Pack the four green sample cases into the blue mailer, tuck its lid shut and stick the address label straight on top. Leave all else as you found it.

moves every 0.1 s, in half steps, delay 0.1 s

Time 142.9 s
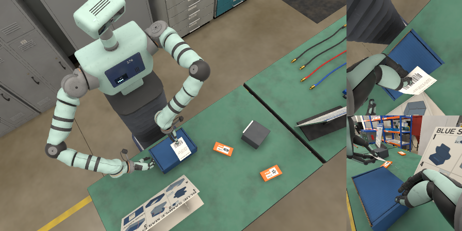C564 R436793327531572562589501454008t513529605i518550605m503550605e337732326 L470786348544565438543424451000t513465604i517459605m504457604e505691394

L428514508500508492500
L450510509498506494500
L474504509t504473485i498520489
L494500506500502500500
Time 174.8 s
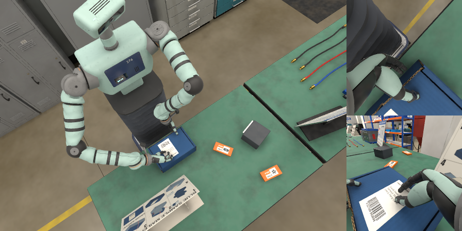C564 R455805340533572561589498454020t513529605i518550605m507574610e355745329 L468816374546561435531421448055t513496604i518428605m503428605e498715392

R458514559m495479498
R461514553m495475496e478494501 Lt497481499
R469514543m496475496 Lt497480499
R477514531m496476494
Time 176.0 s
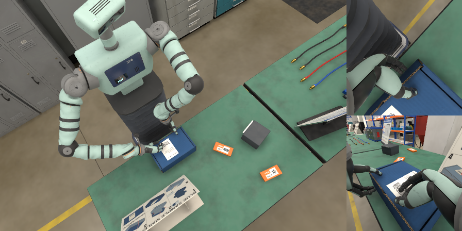C564 R445805353531572562589500455008t513527605i518552605m503543602e345743330 L468813374546561435532421448043t512484604i518428605m503428605e499713392

R482436486t500497500i500503500m501511503 L500432508t500501500i500498500m500498500
R469432475t500493500i500506500m501512501 L510428510t502516501e514434502
R461434463t500498500i500502500m500505501 L526430511i500501500m500501500
R459434459t500493500i500507500m500508500 L548434515t502518501i500496500m500496500
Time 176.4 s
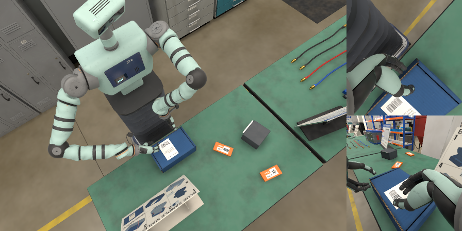C564 R439792347531572562589500455025t513521605i518558605m504558605e339734327 L469799375545562436532421447044t511484604i518427605m503427605e502702391

R459436459t500497500i500502500m500503500 L564440516t501508500i499500500m500500501
R459436459t500493500i500507500m500507500 L569442518t500509500i500494500m500494500
R463440465t500497500i500502500m500502500 L569442520t500503500i500498500m500498500e539430551
R471452475t500493500i500507500m500507500 L569440518t500508500i500493500m500493500
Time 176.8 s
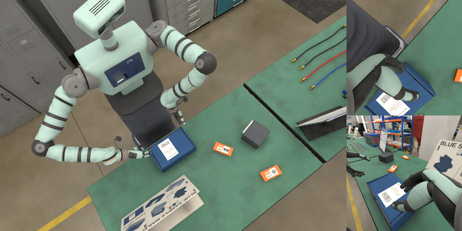C564 R430778337531572562589500454036t513515605i518564605m503564605e329720325 L483786378545562436532421447060t512497604i518424605m503424605e512687400

R480470483t500489500i500511500m500511500 L560446516t500504500i500497500m500497500
Rt500484500i500516500m500516500 L546460513t500508500i500493500m500493500
R500496500t500483500i500517500m500517500 L530474509t500509499i500491499m500490500
Rt500484499m500515500 L514488504
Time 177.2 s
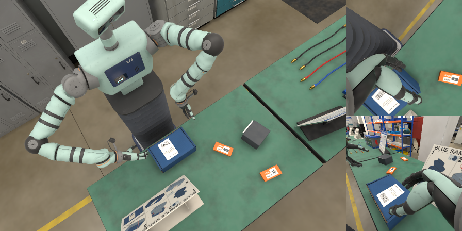C564 R426773334531572562589500455069t513499605i518581606m503580606e324716327 L495776381545562436532421447079t512506604i518415605m503415606e520673414

Ri500508499 L504496502
Ri500504499
hold
Rt500499500
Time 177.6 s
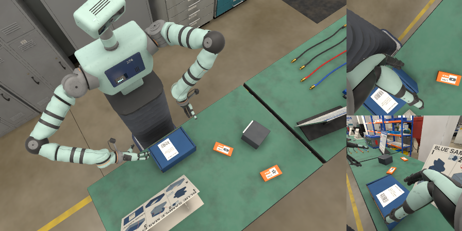C564 R427773334531572562589500455080t513490603i518588605m503589606e324716327 L495776380546562436532421447081t512510603i518411604m503410605e520673414

hold
L498496504
L498496506
L500498504
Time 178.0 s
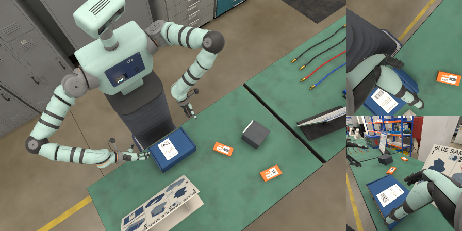C564 R427773334531572562589500455080t513489603i518589604m503589606e324716327 L495775381546562436532421447081t512510603i518411604m503410605e520672414

hold
hold
hold
hold
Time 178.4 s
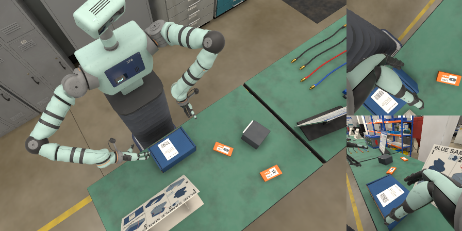C564 R427773334531572562589500455080t513490603i518589604m503589606e324716327 L495775381546562436532421447081t512510603i518411604m503410605e520672414

hold
hold
hold
hold
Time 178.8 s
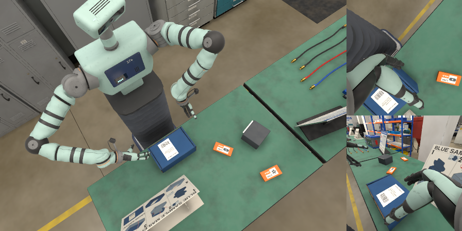C564 R427773334531572562589500455080t513490603i518589604m503589606e324716327 L495775381546562436532421447081t512510603i518411604m503410605e520672414

done
